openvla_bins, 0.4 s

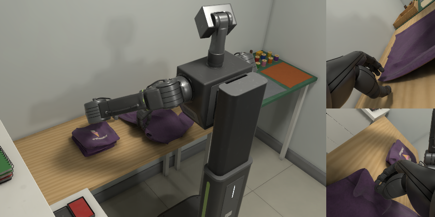R -91 90 1744, 2 78 62, -86 33 -39, 0, tips 14 38 102, 19 49 105, 4 48 104, -10 44 102, -24 45 92. L -253 29 1891, 9 54 84, -31 82 -49, 33, tips 13 -16 104, 17 -62 106, 3 -62 106, -10 -63 102, -23 -64 92. Base. Camera 1181, 3 -81 -59

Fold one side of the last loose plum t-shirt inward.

138 115 129 118 113 138 0 128 128 128 128 128 128 128 128 128 128 128 128 128 128 128 128 128 128 128 128 128 106 128 128 128 128 128 128 128 128 128 128 128 128 128 128 128 128 128 128
